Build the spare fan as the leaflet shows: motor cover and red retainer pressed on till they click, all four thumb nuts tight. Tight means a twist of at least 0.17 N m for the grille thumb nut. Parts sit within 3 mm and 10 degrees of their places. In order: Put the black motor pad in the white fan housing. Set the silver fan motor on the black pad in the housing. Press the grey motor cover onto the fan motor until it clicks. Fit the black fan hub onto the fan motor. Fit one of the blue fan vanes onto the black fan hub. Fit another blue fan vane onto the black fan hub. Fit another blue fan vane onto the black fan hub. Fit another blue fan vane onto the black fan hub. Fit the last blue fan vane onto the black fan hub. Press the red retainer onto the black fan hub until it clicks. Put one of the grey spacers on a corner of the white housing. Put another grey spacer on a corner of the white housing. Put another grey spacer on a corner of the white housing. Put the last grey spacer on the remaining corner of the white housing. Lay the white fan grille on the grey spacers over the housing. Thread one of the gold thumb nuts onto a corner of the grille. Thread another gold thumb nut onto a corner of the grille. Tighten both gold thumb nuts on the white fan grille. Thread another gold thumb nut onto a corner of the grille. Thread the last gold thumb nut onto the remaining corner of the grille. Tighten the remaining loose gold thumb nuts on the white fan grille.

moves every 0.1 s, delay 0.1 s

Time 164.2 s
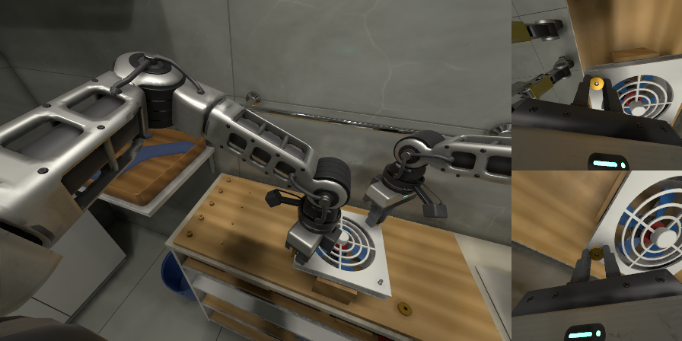C539 R576605326500600500405500470023e605525265 L527605304500600500574500567023e463523323

R499500501500556500500 L500500500499559500500
R500500501500556500500e497495502 L500500500499559500500
R500500501500556500500 L500500500500559500500
R500500501500556500500 L500500500500559500500e500499500
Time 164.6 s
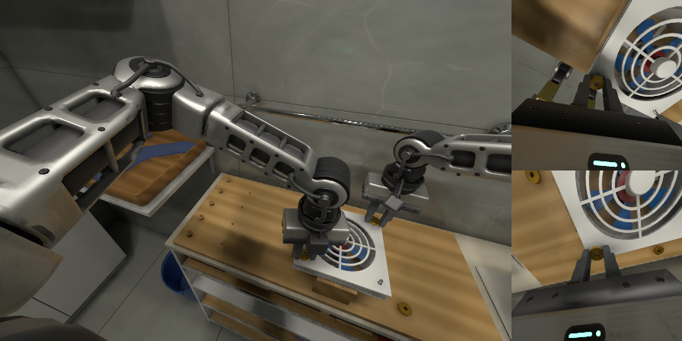C539 R576605326500600500414500551023e604523266 L527605304500600500599500484023e462525323

R500500501501556500500 L500500500500559500500
R500500501500556499500 L500500500500559500500
R500500501500556500500e495492503 L500500500500559500500
R500500501500556500500 L500500500500559500500
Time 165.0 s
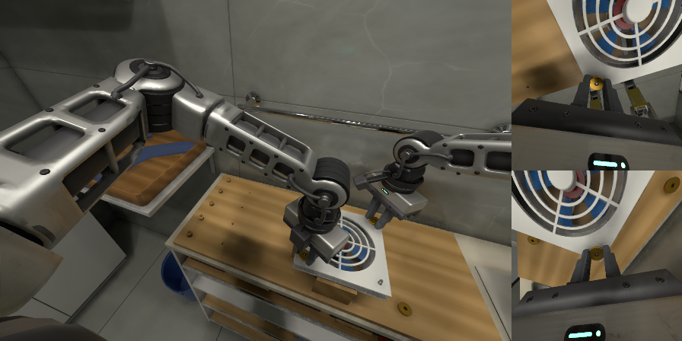C539 R575605326500600500481500598023e603521266 L527605304500600500550500413023e462525323

R500500501500556500500 L500500500500555500500
R500500500500556500500 L500500500500534500500
R500500500500552500500 L500500500500512500500
R500500500500532500500
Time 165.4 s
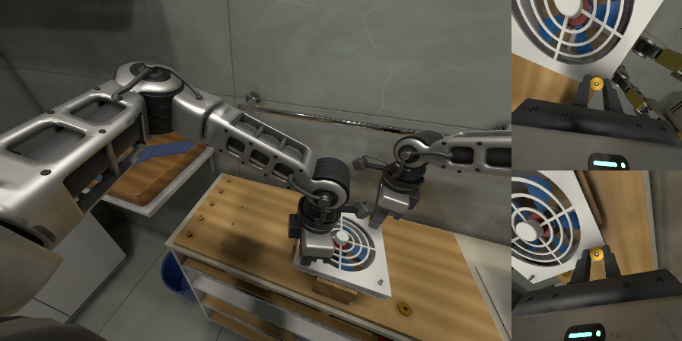C539 R576605326500600500560500580023e601518267 L527605303500600500489500401023e462526323

R500500500500512500500
hold
hold
R500500500500499500510 L500500500500500500510
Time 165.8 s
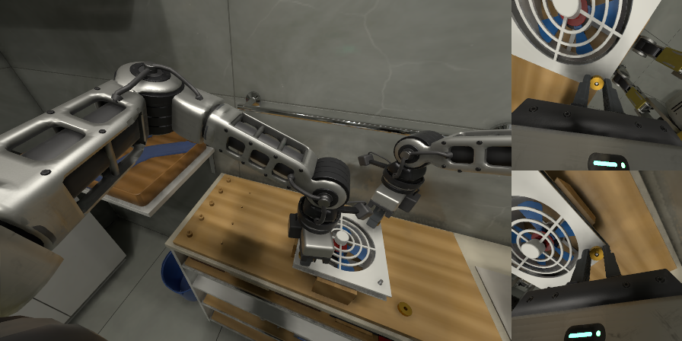C539 R576605326500600500575500567023e601517267 L527605303500600500489500401023e462526323

hold
hold
hold
R500500500500497500500 L500500500500496500500
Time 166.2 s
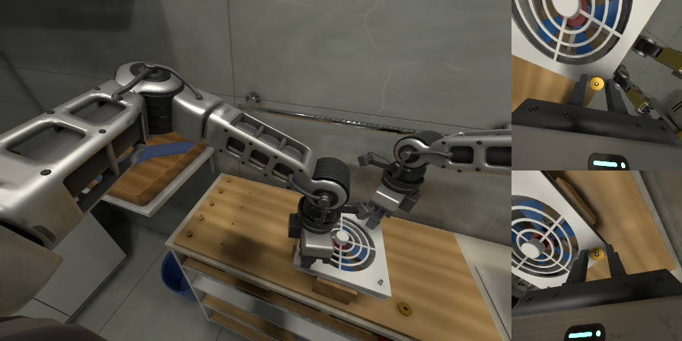C539 R575605326500600500574500567033e601517267 L527605303500600500489500401033e462526323

R500501500500481500500 L500500500500476500500e503498499
R500501500500463500500 L500500500500454500500
R500500500500456500500 L500500500500444500500
R500500500500454500500 L500500500500442500500e502496499
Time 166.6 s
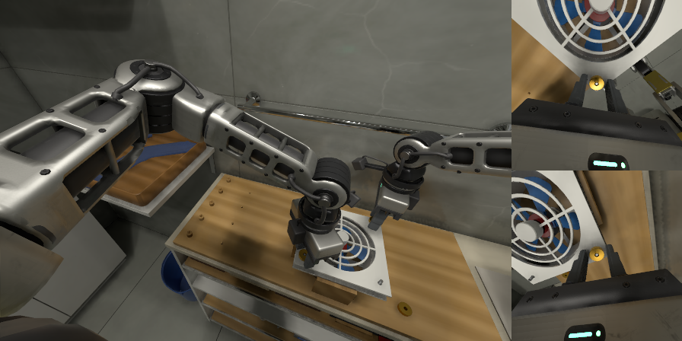C539 R575605326500600500545500589033e601519267 L527605304500600500534500406033e462526323

R500500500500454500500 L500500500500441500500
R501500500500454500500 L500500500500441500500
R501500500500454500500e502503499 L500500500500442500500
R500500500501455500500 L500500500500442500500
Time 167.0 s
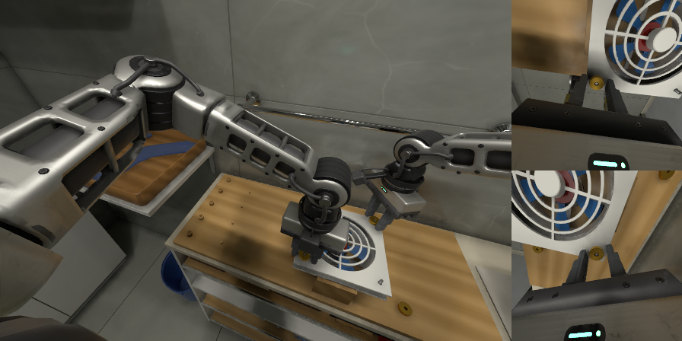C539 R576605326500600499477501597033e603521266 L527605304500600500594500467033e462524323

R500500500501463500500 L500500500500442500500
R500501500500474500480 L500500500500442500500
R500500500500486500500 L500500500500441499500e501496499
R500500500500497500500 L500500500500441499500
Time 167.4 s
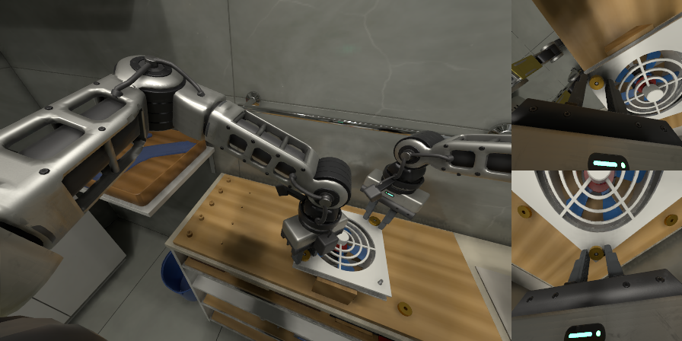C539 R576605326500600500434500575023e604523266 L527605303500600500586500551033e463524323

R499500500500506500500 L500500500500442500500
R499500500500514500500 L500500500500442500500
R499500500500525500500 L500500500500442500500
R499500500500534500500 L500500500500442500500e502495499
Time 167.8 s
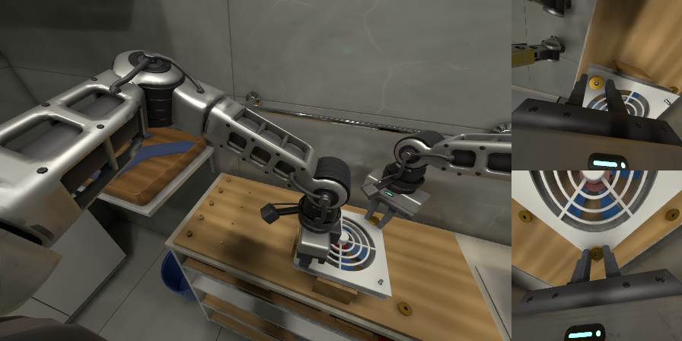C539 R576605326500600500445500583022e604522266 L527605304500600500515500599033e463523323

R499500500500538500500 L500500500500442500500
R499500500500536500500e496493502 L500500500500442500500
R499500501500522500500 L500500500500441500500
R499500501500508500500 L500500500500441500500
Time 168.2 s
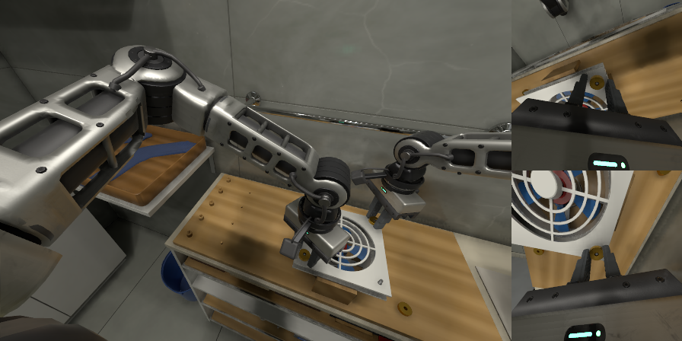C539 R576605326500600500494500600022e603520266 L527605304500600500434500575033e463521323

L500500500500442500500e502495499
L500500500500442500500
L500500500500442500500
L499500501500444500500
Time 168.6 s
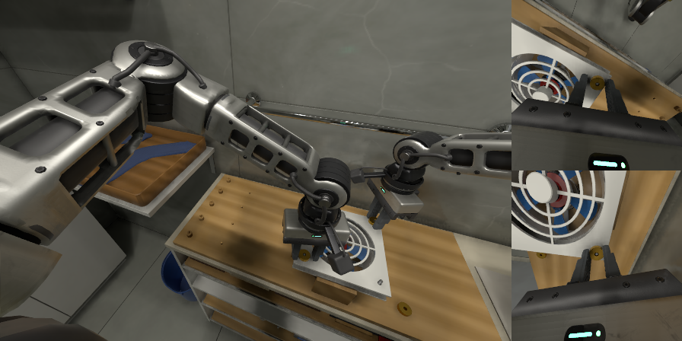C539 R576605326500600500497500600022e602520267 L527605303500600500400500496033e464520322

L499500501500454500500
L500500500500466500486e503495498
L500500500500482500500
hold
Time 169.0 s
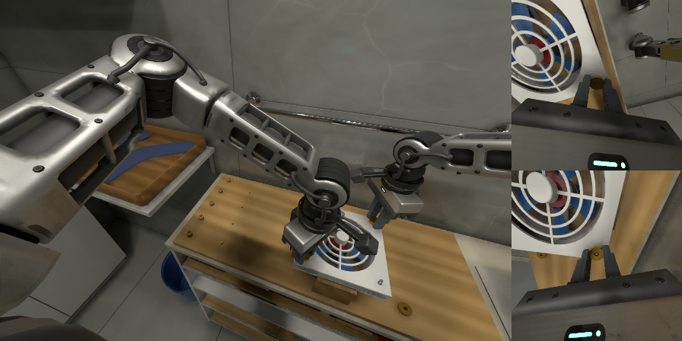C539 R576605326500600500497500600022e602520267 L527605304500600500421500439023e465518322

hold
L500500500500502500500
L500500500500510500500
L500500500500521500500
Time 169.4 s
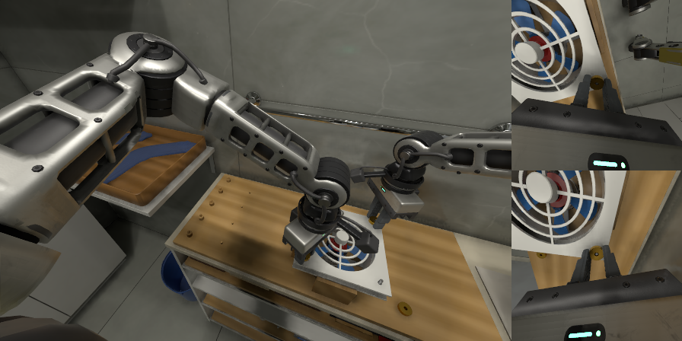C539 R576605326500600500497500600022e602520267 L527605304500600500420500440023e465518322

L500500500500537500500
L500500500500551500500
L500500500500557500500
L500500500500559500500
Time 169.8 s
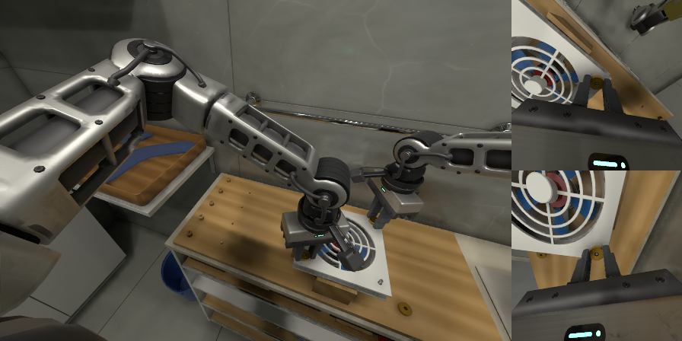C539 R576605326501600500497500600022e602520267 L527605304500600500400500497023e464520322

L500500500500559500500e500500500
L500500500500559500500
L500500500500559500500
L500500500500559500500
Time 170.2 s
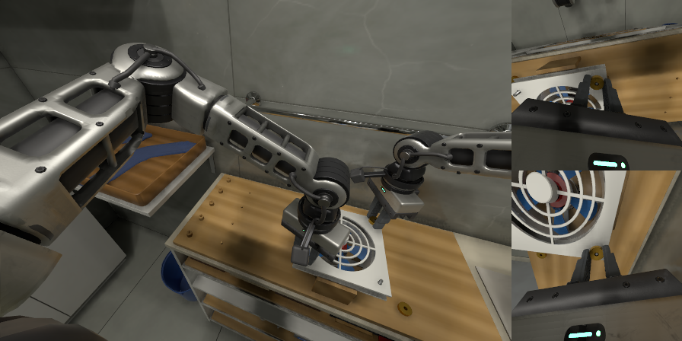C539 R576605326501600500497500600022e602520267 L527605304500600500435500576023e464521322

L500500500500559500500
L500500500500559500500
L500500500500559500500
L500500500500558500500e500500500
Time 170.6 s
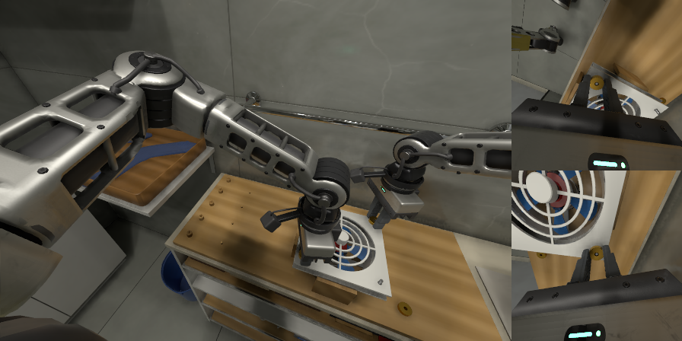C539 R576605326501600500497500600022e602520267 L527605304500600500518500598023e463523323

L500500500500558500500
L500500500500559500500
L500500500500559500500
L500500500500559500500
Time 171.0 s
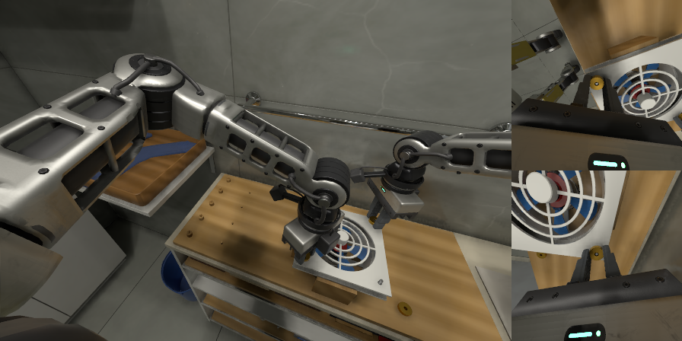C539 R576605326501600500497500600022e602520267 L527605303500600500587500549023e462524323

L500500500500559500500e500500500
L500500500500559500500
L500500500500559500500
L500500500500559500500
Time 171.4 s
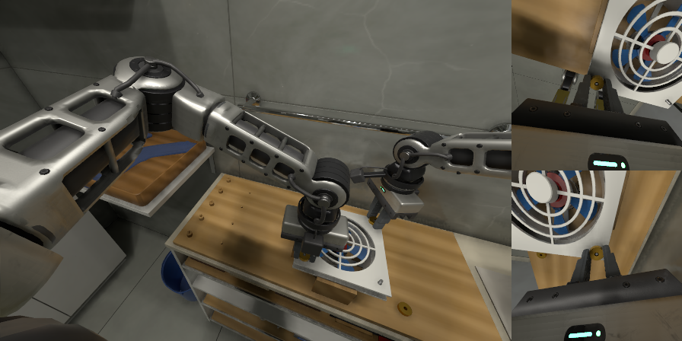C539 R576605326501600500497500600022e602520267 L527605304500600500593500463023e462525323

L500500500500559500500
L500500500500558500500e500500500
L500500500500558500500
L500500500500555500500
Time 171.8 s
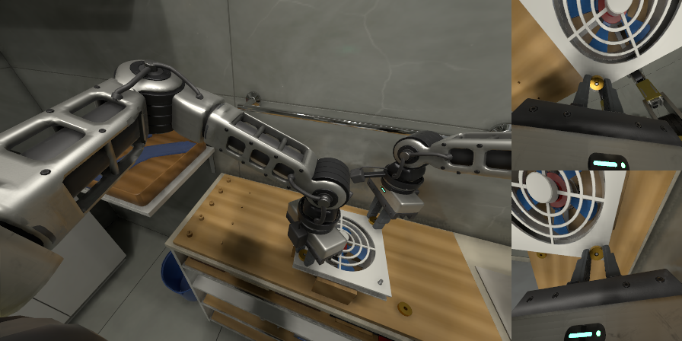C539 R576605326501600500497500600022e602520267 L527605304500600500530500405023e462526323

L500500500500535500500
hold
L500500500500502500500
hold
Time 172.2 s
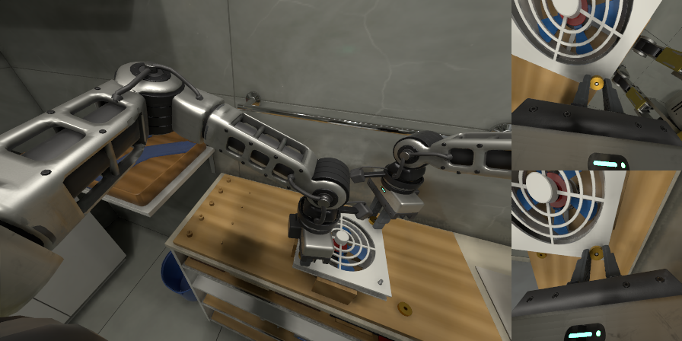C539 R576605326501600500497500600022e602520267 L527605304500600500489500401023e462526324

hold
R499500501500512500500 L500500500500500500510
R499500501500524500500 L500500500500496500500
R499500501500529501500 L500500500500475500500
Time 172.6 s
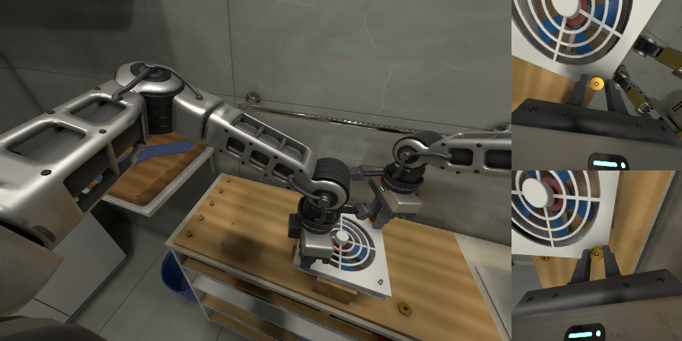C539 R576605326501600499510500600022e602520267 L527605303500600500489500401033e462526324

R499500501501527501500 L500500501500453500500e502495499
R499500501501517500500 L500500501500444500500
R499500501500506500500 L500500500500442500500
L500500500500442500500
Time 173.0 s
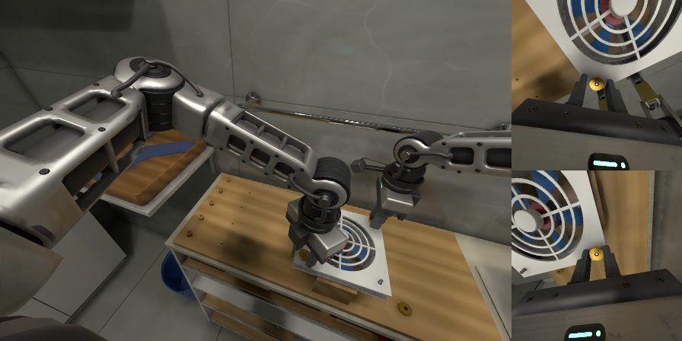C539 R576605326500600500540500591022e601519267 L527605304500600500554500416033e462525323

L500500500500442500500
L500500500500441500500
L500500500500441500500e500497500
L500500500500442500500
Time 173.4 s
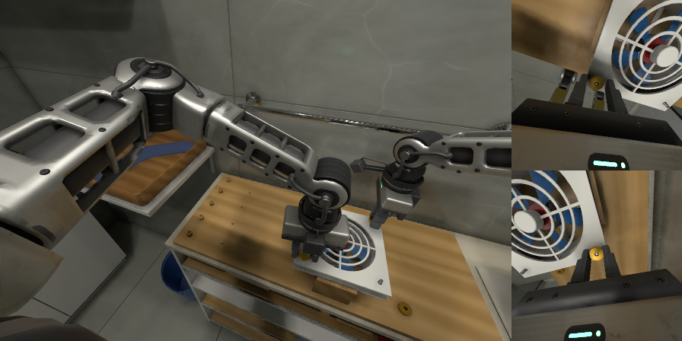C539 R576605326500600500541500591022e601519267 L527605304500600500599500489033e462525323

L500500500500442500500
L499500500500442500500e501495499
L500500500500442499500
L500500500500442500500
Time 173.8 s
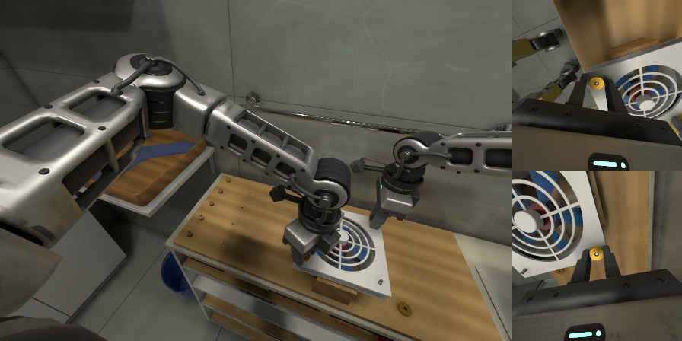C539 R576605326500600499541500591022e601519267 L527605304500600500572500569033e463524323

L500500500500441500500
L500500500500441500500
L500500500500442500500
L500500501500442500500e501494499
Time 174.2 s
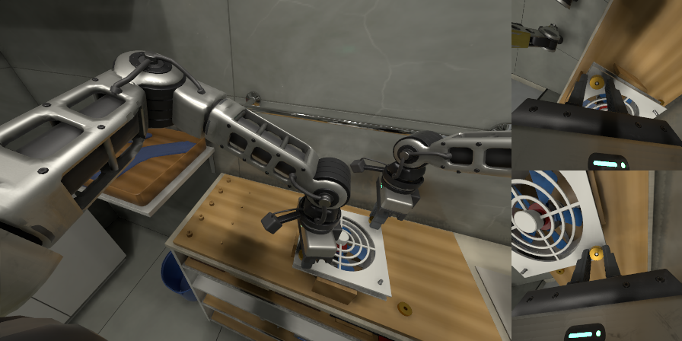C539 R576605326500600499541500591022e601519267 L527605303500600500493500600033e463523323

L500500500500442500500
L500500500500442500500
L500500500500442500500
L500500501500442500500
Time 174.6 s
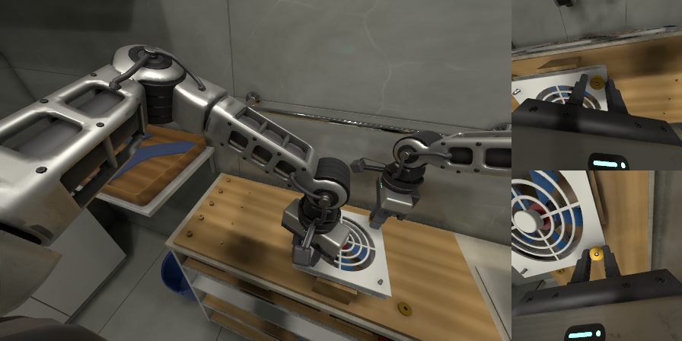C539 R576605326500600499541500591022e601519267 L527605303500600500419500558033e463521323

L500500500500441500500
L499500500500441500500e503494498
L499500500500444500500
L500500500500454500500
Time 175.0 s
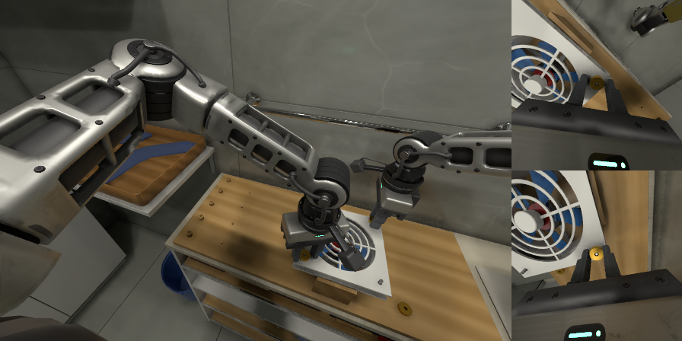C539 R576605326500600499541500591022e601519267 L527605304500600500403500474033e464520322

L500500500500467500486
L500500500500482500500
hold
hold
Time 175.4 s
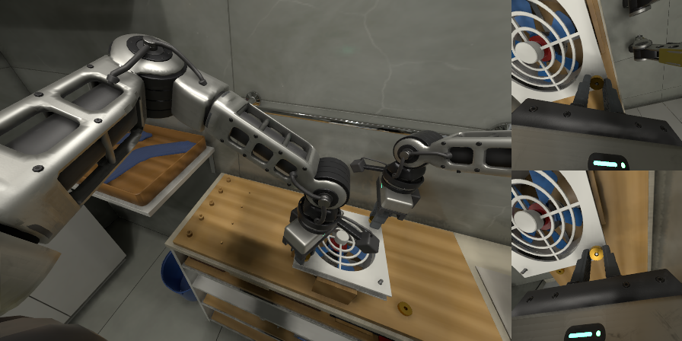C539 R576605326500600499541500591022e601519267 L527605303500600500422500437023e464519322

L500500501500502500500
L500500501500510500500
L500500501500521500500
L500500501500538500500
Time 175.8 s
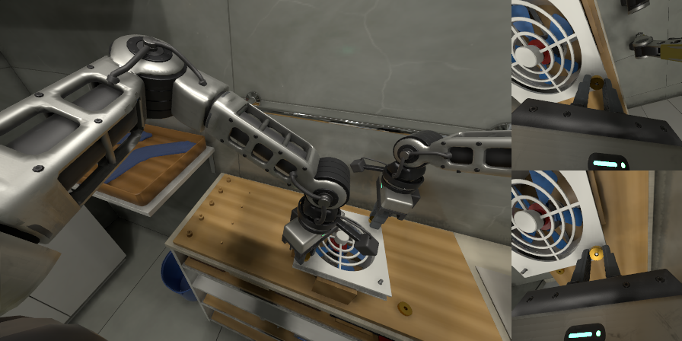C539 R576605326500600499541500591022e601519267 L527605303500600500416500446023e464519322

L500500501500551500500
L500500501500557500500e501502500
L500500501500559500500
L500500501500559500500
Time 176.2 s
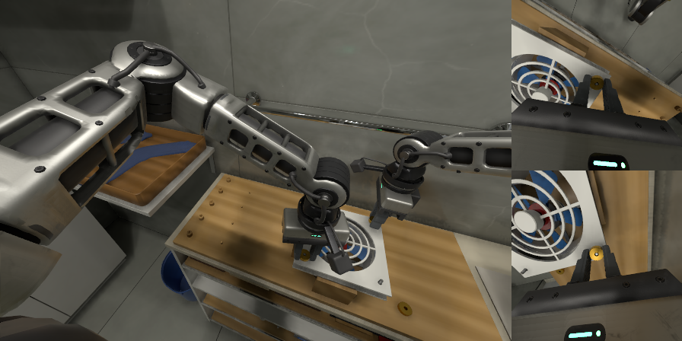C539 R576605326500600499541500591022e601519267 L527605303500600500402500519023e464520322

L500500501500559500500
L501500501500559500500
L501500500500559500500
L501500500500558499500e500500500
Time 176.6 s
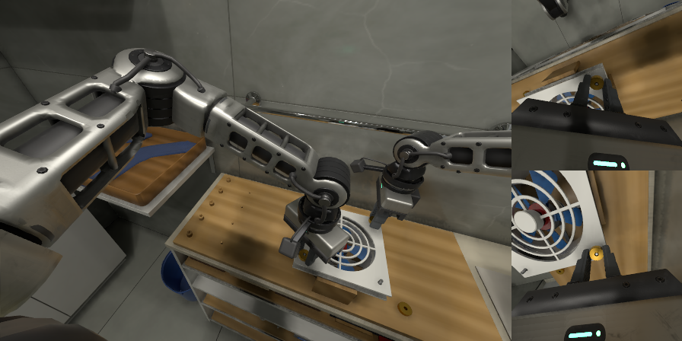C539 R576605326500600499541500591022e601519267 L527605303499600500453500588023e463522323

L501500500500558499500
L501500500500559500500
L501500500500559500500
L501500500500559499500
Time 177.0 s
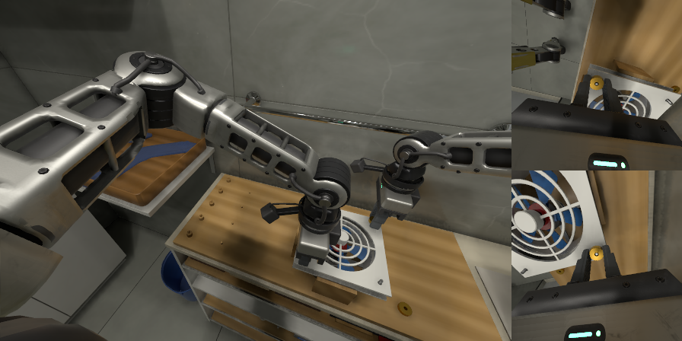C539 R576605326500600499541501591022e601519267 L527605304499600500538500592023e463523323

L501500500500559499500
L501500500500559500500e500500500
L501500500500559500500
L500500500500559500500
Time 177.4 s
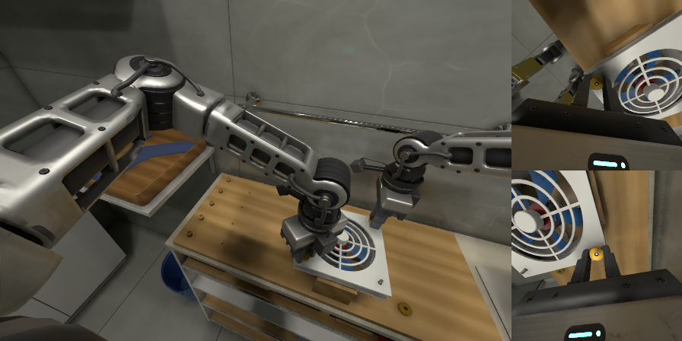C539 R576605326500600499541501591022e601519267 L527605304500600500596500529023e463524323

L500501500500559500500
L500501500500559500500e500500500
L500501500500559500500
L500501500500559500500
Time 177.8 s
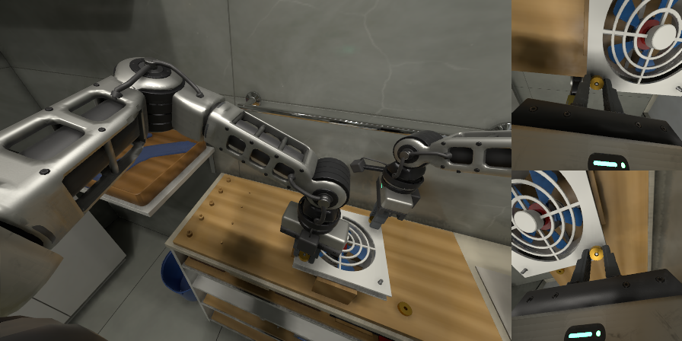C539 R576605326500600499541501591022e601519267 L527605304500600500583500444023e462525323

L500501500500558500500
L500501500500558500500
L500501500500555501500
L500501500500535501500
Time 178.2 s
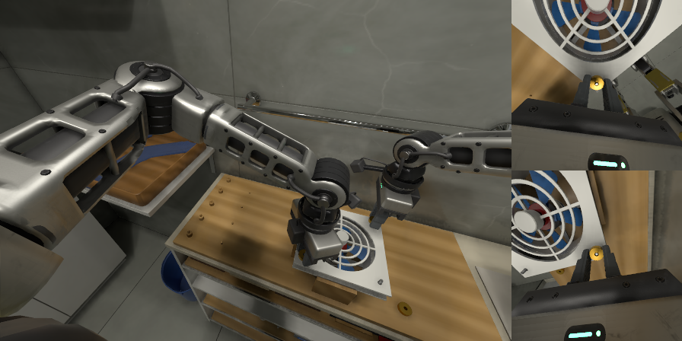C539 R576605326500600499541501591022e601519267 L527605304500600500510500400023e462526324

hold
L500501500500502500500
hold
R499500501501503500500 L500501500500500500510
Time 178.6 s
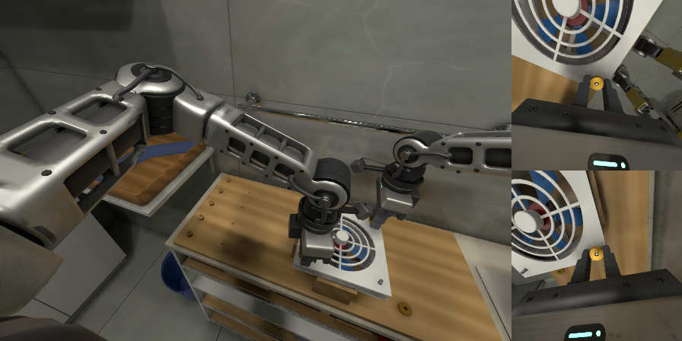C539 R576605326500600499541501591022e601519267 L527605304500600500489500401023e462526324

R499500501501522500500
R499500501501538500500 L500500500500496500500e500497500
R499500501500528500500 L500499501500477500500e502494499
R499500501500510500500 L500500501500457500500
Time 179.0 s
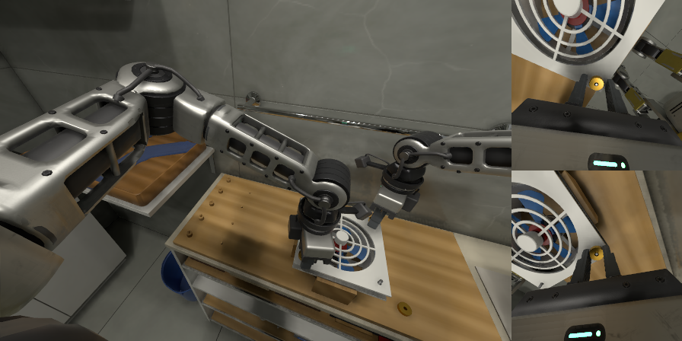C539 R576605326500600500570500571022e601518267 L527606303500600500496500400033e462526323

L500500500500447500500
L500500500500446500500
L500500500500446500500
L500500500500446499500
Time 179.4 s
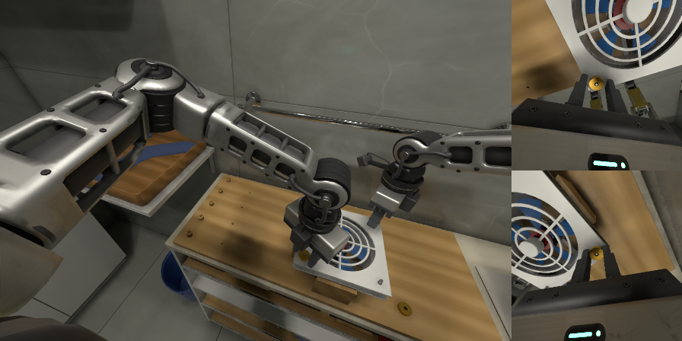C539 R576605326500600499573500568022e601517267 L527605304500600500567500426033e462525323

L499500500500445499500
L499500500500445500500e502496499
L500500500500446500500
L500500500500446500500
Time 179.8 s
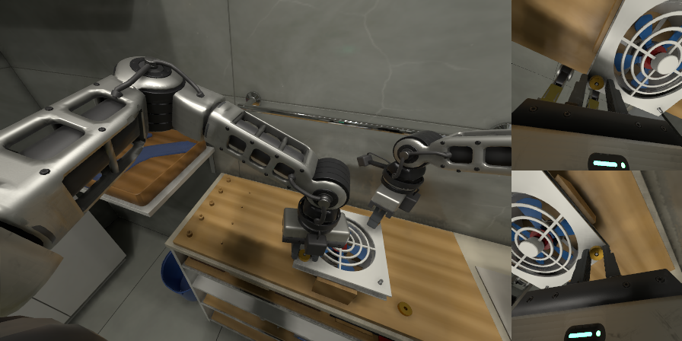C539 R576605326500600499573500568022e601517267 L527605304500600500600500499033e462525323

L500500500500446500500
L500500500500446500500
L500500500500446500500e502495499
L500500500500446500500
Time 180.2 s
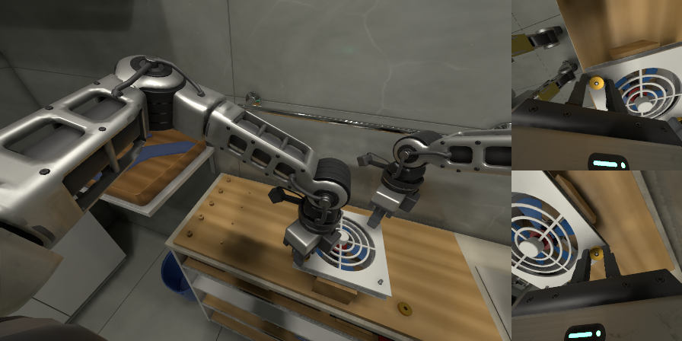C539 R576605326500600499573500568022e601517267 L527605303500600500569500572033e463524323

L500500500500446500500
L500501500500445500500
L500500500500445500500
L500500500500446500500
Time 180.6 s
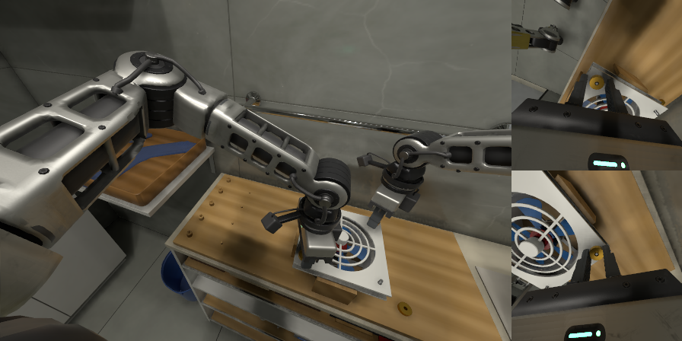C539 R576605326500600499573500568022e601517267 L527606304500600500494500600033e463523323

L499500500500446500500e501495499
L499500501500446500500
L500500500501446500500
L500500500501447500500
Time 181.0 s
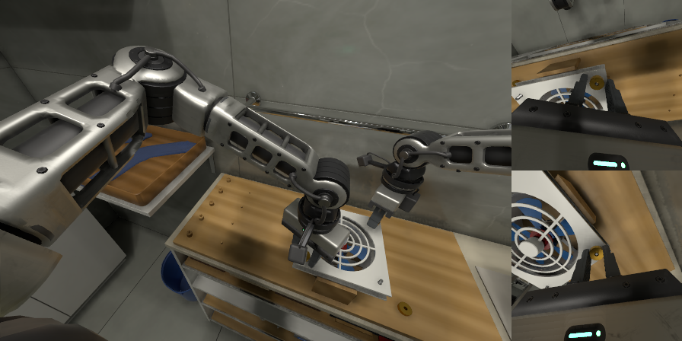C539 R576605326500600499573500568022e600517268 L527605304500600500423500564033e463522323

L500500500500457500500
L500500501500469500480
L500500501500483500500
hold
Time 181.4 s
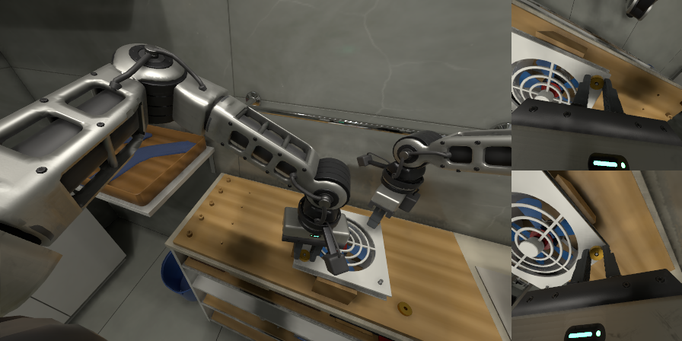C539 R576605326500600499573500568022e601517268 L527605304500600500401500512023e464521322

hold
L500500500500502500500
L500500500500510500500
L500500500500521500500
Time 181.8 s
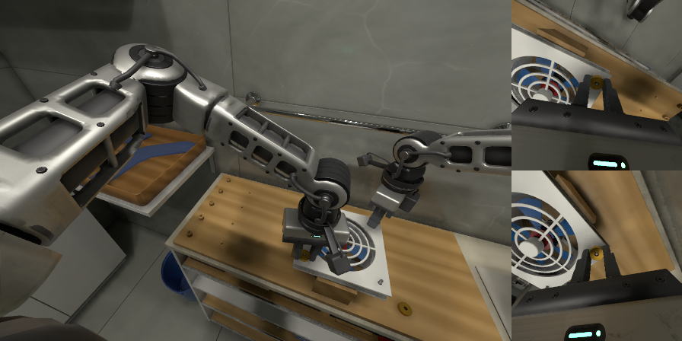C539 R576605326500600499573500568022e601517268 L527605304500600500401500513023e464521322

L500500500500537500500
L500500500500550500500e500500500
L500500500500555500500
L500500500500557500500
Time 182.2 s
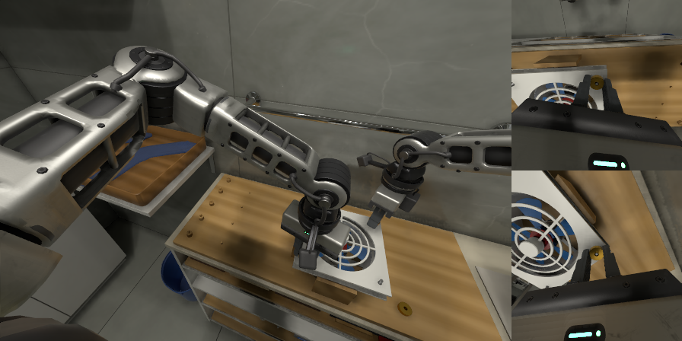C539 R576605326500600499573500568022e601517267 L527605304500600500426500567023e464522323

L500500500500557500500
L500500500500557500500
L500500500500557500500
L500500500500557500500e500500500
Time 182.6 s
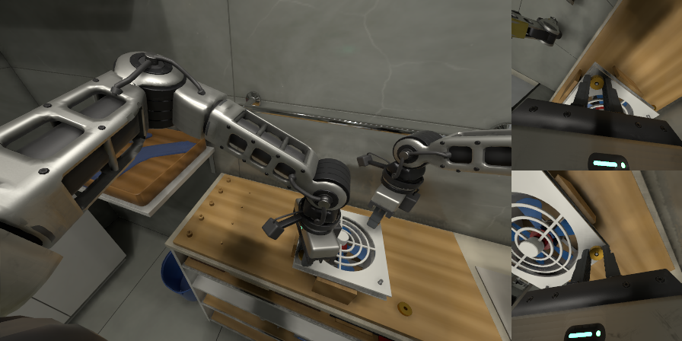C539 R576605326500600499573500568022e600517267 L527606303500600500502500600023e463523323

L500500500500557500500
L500500500500557500500
L500500501500557500500
L500500501500557500500
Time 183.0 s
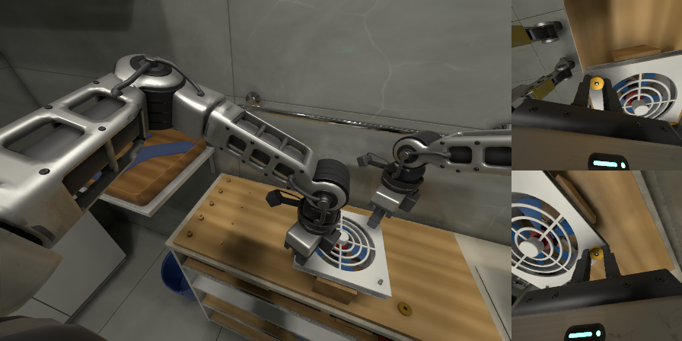C539 R576605326500600499573500568022e600518268 L527606303500600500577500564023e463524323

L500500501500557501500
L500500501500557501500e500498500
L500500501500558500500
L500500501500556500500
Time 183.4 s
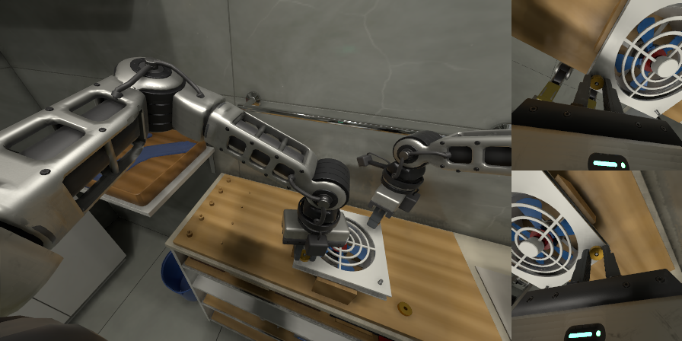C539 R576605326500600499573500568022e601518268 L527606303500600500599500483023e462525323

L500500501500546500500
L500500500500534500500
L500500500500519500500
L500500500500507500500
